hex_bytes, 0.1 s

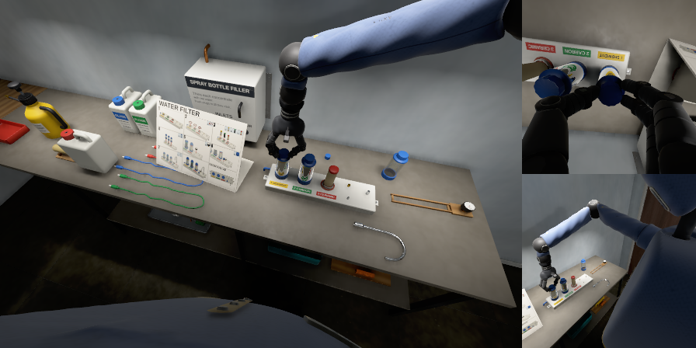R 89 644 593, -1 100 0, -97 -1 22, 33, tips 0 -26 175, 15 29 178, -15 31 178. Base. Camera 824, 0 80 60, 100 0 0

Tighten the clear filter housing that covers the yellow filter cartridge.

8098038008077FAA4CE09800800800800800800800800800800800800
